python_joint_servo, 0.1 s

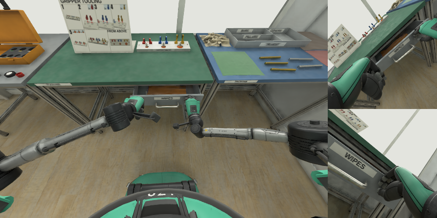R joints 58 45 -102 95 -49 -68 125, 563 -166 715, 74 -1 -67, 67 0 74, 6, tips 15 36 124, 21 57 126, 3 58 126, -13 58 122, -28 60 109. L joints 41 47 -61 133 10 -81 64, 434 84 813, 14 -1 -99, -98 13 -14, 0, tips 21 -44 80, 18 -48 124, 6 -43 75, -10 -40 66, -22 -38 60. Torso joints 211. Base. Head -3 46. Camera 149 -4 1249, 57 -3 -82, -5 -100 1
right.servo_j([1.008, 0.781, -1.778, 1.655, -0.856, -1.189, 2.180])
right.gripper.move(0.006)
right.move_thumb(0.015, 0.036, 0.124)
right.move_index(0.021, 0.057, 0.126)
right.move_middle(0.003, 0.058, 0.126)
right.move_ring(-0.013, 0.058, 0.122)
right.move_little(-0.028, 0.060, 0.109)
left.servo_j([0.722, 0.817, -1.063, 2.321, 0.183, -1.414, 1.109])
left.gripper.move(0.000)
left.move_thumb(0.021, -0.044, 0.080)
left.move_index(0.018, -0.048, 0.124)
left.move_middle(0.006, -0.043, 0.075)
left.move_ring(-0.010, -0.040, 0.066)
left.move_little(-0.022, -0.038, 0.060)
torso.move(0.211)
base.move(0.000, 0.000, 0.000)
head.move(-0.050, 0.799)

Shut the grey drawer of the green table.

right.servo_j([1.038, 0.745, -1.787, 1.586, -0.844, -1.162, 2.207])
right.gripper.move(0.008)
right.move_middle(0.003, 0.060, 0.126)
right.move_little(-0.028, 0.061, 0.109)
left.servo_j([0.724, 0.817, -1.062, 2.321, 0.185, -1.414, 1.107])
left.move_thumb(0.021, -0.044, 0.081)
left.move_index(0.017, -0.048, 0.124)
left.move_little(-0.022, -0.039, 0.060)
